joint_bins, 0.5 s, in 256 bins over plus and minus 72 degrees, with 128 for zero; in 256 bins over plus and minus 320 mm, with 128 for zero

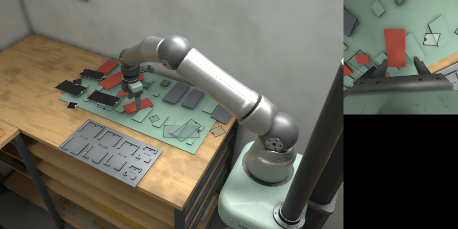R joints -5 57 -28 75 30 54 91, 659 -125 59, 0 0 -100, -86 51 0, 72. Torso joints 590. Base. Camera -19 728 990, 36 -63 -69, -87 -49 -1

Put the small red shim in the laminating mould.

132 130 127 124 129 130 130 160 128 128 128 128
